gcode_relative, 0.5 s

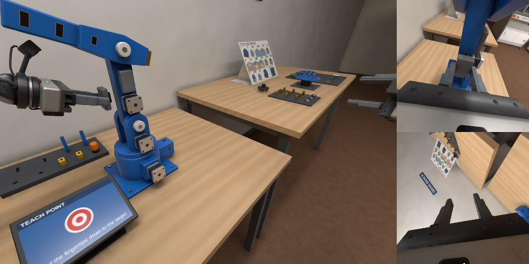R 640 -253 304, 86 45 -22, -38 29 -88, 48. L 483 381 279, 81 -46 -35, -50 -87 -1, 33. Base. Head 15 30. Camera 127 23 433, 84 22 -50, 26 -97 0

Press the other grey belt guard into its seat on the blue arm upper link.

T2 G91 G1 X4.7 Y-2.1 Z0.6 A0.0 B0.2 C0.2 S21.9
